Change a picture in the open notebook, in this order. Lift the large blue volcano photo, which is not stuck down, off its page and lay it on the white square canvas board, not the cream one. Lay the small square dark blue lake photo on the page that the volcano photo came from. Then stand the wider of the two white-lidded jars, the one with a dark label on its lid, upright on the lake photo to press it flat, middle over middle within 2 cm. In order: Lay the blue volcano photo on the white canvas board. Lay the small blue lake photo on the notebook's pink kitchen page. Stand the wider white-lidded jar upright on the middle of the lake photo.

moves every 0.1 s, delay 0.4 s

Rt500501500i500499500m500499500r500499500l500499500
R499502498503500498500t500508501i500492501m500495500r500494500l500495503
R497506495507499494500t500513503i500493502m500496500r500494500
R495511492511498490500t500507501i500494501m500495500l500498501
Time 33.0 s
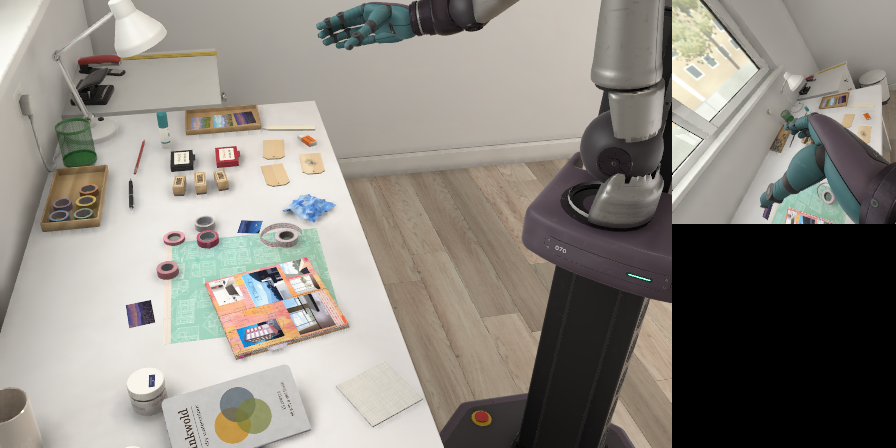C535 R499611553414530459460507591096t515488623i521606624m504606625r487607622l472604602e593543490

R494513491515497488500i500497500m500495500r500495500l500497501
R493515490517496486500m500495500l500497501
R492516490519495486500t500504500i500499500m500498500
R492518489519494486500t501523500i500489501m500494500
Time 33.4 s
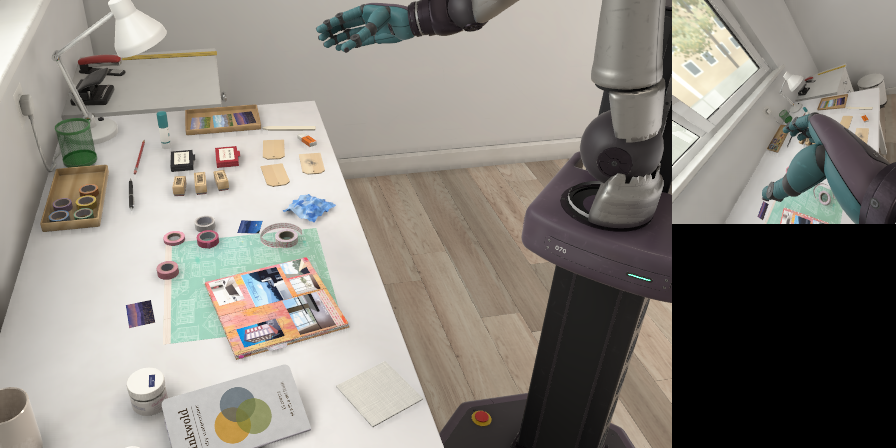C535 R499612552415535460459505591089t515497625i521599626m504602625r487601622l472600605e594543490

R491519488519493487500t500501500i500499500m500499500
R491522487519491488500t500493499i500502499m500499500
R490524486519489489500i500506499
R489528485518487491500
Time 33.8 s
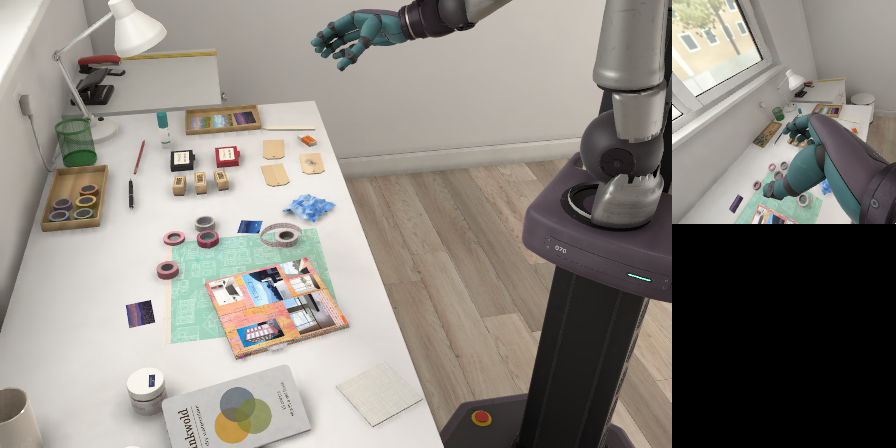C535 R497618549424555465455493589081t515500625i521596626m504597625r488597622l473594608e595543489

R489530485517485493500
R488533484516483495500
R488535483515482497500
R488537483515481498500
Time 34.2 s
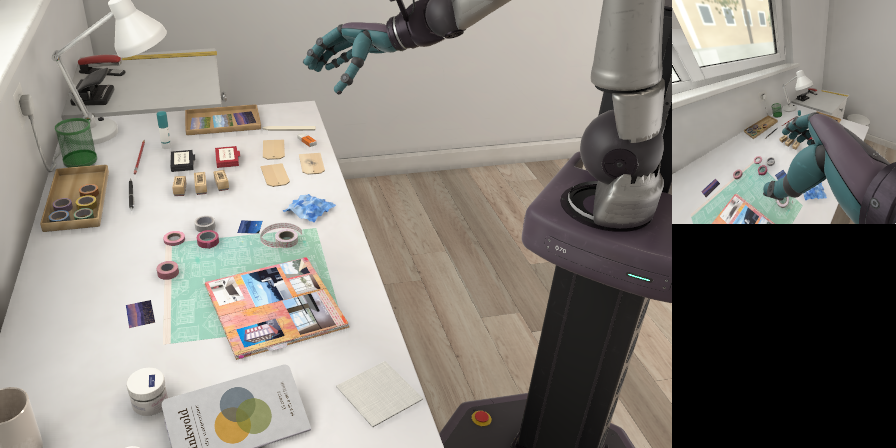C535 R494627545436572472444481581082t515499624i521595625m504595625r488597622l473593608e592543488

R488538483514480499500
R488538482513480500500
R488539482513479500500
R488540482512479500500
